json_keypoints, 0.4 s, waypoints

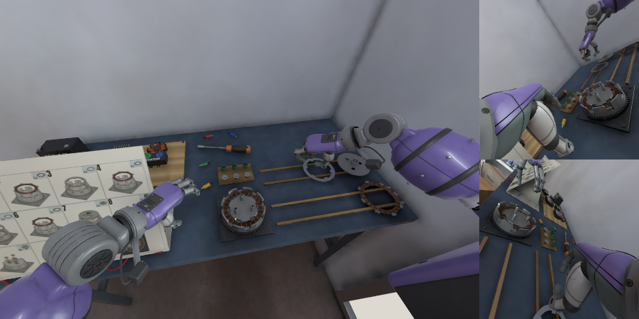R 445 -334 106, 17 -4 -98, 60 80 7, 14, tips 17 26 106, 18 67 108, 6 44 74, -10 40 66. L 383 59 113, 28 -26 -92, -67 63 -39, 70, tips 15 -4 125, 21 -89 125, 4 -89 125, -12 -90 122. Base. Camera 132 -20 539, 65 -17 -74, -25 -97 0
{"right": {"points": [424.1, -329.8, 224.3, 434.4, -347.9, 104.9, 454.9, -320.4, 107.4], "thumb": [16.9, 26.3, 106.0], "index": [17.6, 67.5, 107.8], "middle": [6.4, 43.9, 74.3], "ring": [-9.9, 40.3, 65.7]}, "left": {"points": [348.5, 90.8, 223.6, 352.2, 87.4, 95.6, 412.9, 30.9, 130.4], "thumb": [15.0, -4.2, 124.6], "index": [21.0, -89.2, 125.4], "middle": [4.1, -89.0, 125.3], "ring": [-12.4, -90.2, 121.6]}, "base": [0.0, 0.0, 0.000]}

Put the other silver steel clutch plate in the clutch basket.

{"right": {"points": [454.2, -461.9, 163.3, 446.0, -480.6, 43.8, 461.9, -450.3, 42.9], "thumb": [17.3, 26.2, 106.5], "index": [17.8, 67.2, 107.7], "middle": [6.4, 43.9, 74.4], "ring": [-10.0, 40.4, 65.3]}, "left": {"points": [348.5, 91.1, 223.2, 352.2, 87.8, 95.2, 412.9, 31.2, 130.0], "thumb": [15.2, -4.8, 124.8], "index": [20.9, -89.7, 125.3], "middle": [4.1, -89.9, 125.3], "ring": [-12.5, -90.4, 121.6]}, "base": [0.2, -0.2, 0.000]}
